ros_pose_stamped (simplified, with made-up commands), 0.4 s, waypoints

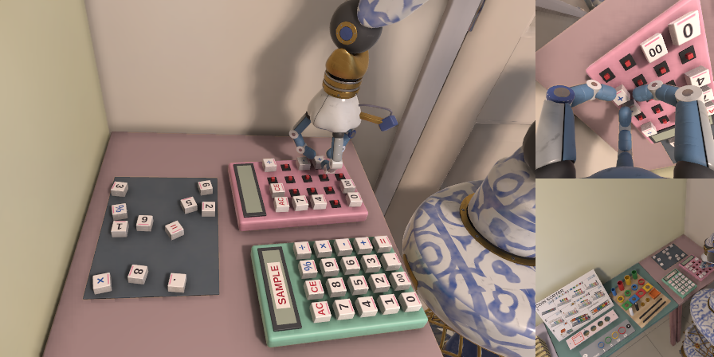R 345 -164 47, -1 0 -100, 85 53 -1, 25, tips 0 -21 133, 17 10 132, -18 11 133. Base. Camera 561 385 505, -16 -73 -67, -99 11 11
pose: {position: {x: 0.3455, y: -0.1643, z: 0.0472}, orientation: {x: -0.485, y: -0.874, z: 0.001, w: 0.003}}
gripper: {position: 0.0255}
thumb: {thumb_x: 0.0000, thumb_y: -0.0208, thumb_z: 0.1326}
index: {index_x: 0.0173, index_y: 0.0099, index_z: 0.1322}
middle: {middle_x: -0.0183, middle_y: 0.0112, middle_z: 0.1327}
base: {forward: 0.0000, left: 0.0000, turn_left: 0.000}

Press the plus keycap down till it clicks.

pose: {position: {x: 0.3466, y: -0.1720, z: 0.0470}, orientation: {x: -0.485, y: -0.874, z: 0.001, w: 0.004}}
gripper: {position: 0.0088}
thumb: {thumb_x: 0.0000, thumb_y: -0.0124, thumb_z: 0.1326}
index: {index_x: 0.0105, index_y: 0.0060, index_z: 0.1328}
middle: {middle_x: -0.0104, middle_y: 0.0060, middle_z: 0.1330}
base: {forward: 0.0001, left: -0.0001, turn_left: 0.000}
